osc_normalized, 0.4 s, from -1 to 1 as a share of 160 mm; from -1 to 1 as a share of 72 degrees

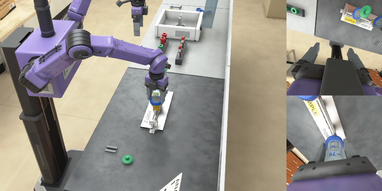R 566 -114 134, 0 -1 -100, 95 -31 0, 57. L 450 150 350, 0 0 -100, 0 -100 0, 94. Base. Camera 672 -1215 1016, -12 78 -62, 99 14 -2

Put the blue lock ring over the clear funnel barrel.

[-0.004, 0.003, -0.001, 0.003, 0.003, -0.001, -0.53, 0.000, 0.000, 0.000, 0.000, 0.000, 0.000, -1.00, 0.000, 0.000, 0.000]
